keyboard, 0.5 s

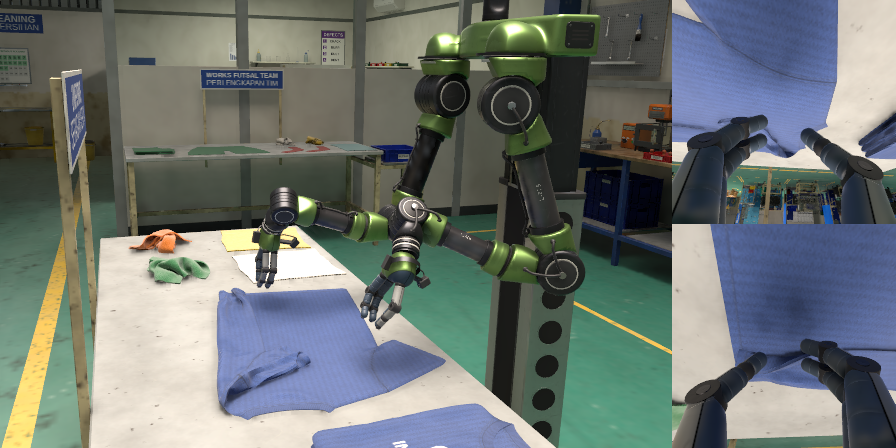R -197 566 1685, -18 98 -7, 37 0 -93, 36, tips 0 -27 146, 12 26 147, -12 26 146. L 91 514 1285, -45 87 -19, 35 -2 -94, 36, tips 0 27 145, 12 -26 147, -12 -26 147. Base. Camera 1441, 0 23 97, 100 -1 0

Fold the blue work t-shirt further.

R> d53 f1 w22 i2 q14 l2 L> d29 f14 w11 k2 e17 l7
